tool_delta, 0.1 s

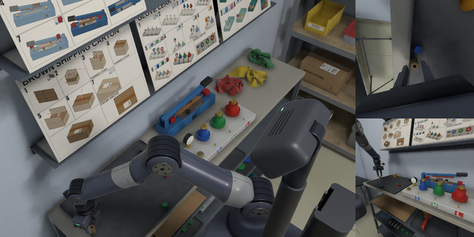R -315 1225 659, 0 100 0, 30 0 95, 35. Base. Camera 2114, 0 71 70, 100 0 0

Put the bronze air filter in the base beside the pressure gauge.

R500500516500500500500 B500500500
